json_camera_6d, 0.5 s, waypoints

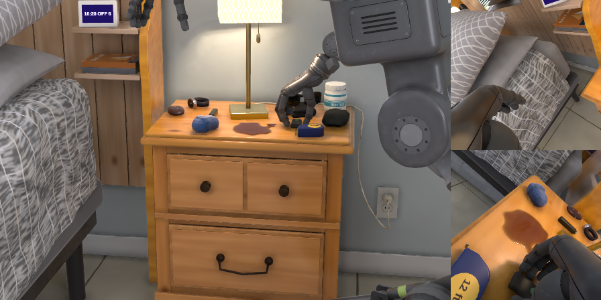R 183 -75 1955, 1 95 31, -100 -2 9, 33, tips 15 22 125, 21 71 125, 4 70 126, -12 72 121, -28 67 109. L -137 -276 1637, 1 95 31, 85 16 -51, 96, tips 15 12 123, 21 -106 124, 4 -106 125, -13 -107 122, -28 -104 102. Camera 549, 0 -95 -31
{"right": {"position": [0.183, -0.075, 1.955], "rotation": [-0.092, 0.309, -0.947, -0.996, -0.023, 0.090], "gripper": 0.033, "thumb": [0.015, 0.022, 0.125], "index": [0.021, 0.071, 0.125], "middle": [0.004, 0.070, 0.126], "ring": [-0.012, 0.072, 0.121], "little": [-0.028, 0.067, 0.109]}, "left": {"position": [-0.137, -0.276, 1.637], "rotation": [0.535, -0.262, 0.804, 0.845, 0.159, -0.510], "gripper": 0.096, "thumb": [0.015, 0.012, 0.123], "index": [0.021, -0.106, 0.124], "middle": [0.004, -0.106, 0.125], "ring": [-0.013, -0.107, 0.122], "little": [-0.028, -0.104, 0.102]}}

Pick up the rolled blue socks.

{"right": {"position": [0.183, -0.074, 1.955], "rotation": [-0.092, 0.309, -0.947, -0.996, -0.023, 0.089], "gripper": 0.092, "thumb": [0.015, -0.008, 0.125], "index": [0.021, 0.102, 0.126], "middle": [0.004, 0.102, 0.125], "ring": [-0.012, 0.104, 0.122], "little": [-0.028, 0.102, 0.104]}, "left": {"position": [-0.137, -0.276, 1.637], "rotation": [0.535, -0.263, 0.803, 0.845, 0.160, -0.510], "gripper": 0.096, "thumb": [0.015, 0.012, 0.123], "index": [0.021, -0.106, 0.124], "middle": [0.004, -0.106, 0.125], "ring": [-0.013, -0.107, 0.122], "little": [-0.028, -0.104, 0.102]}}
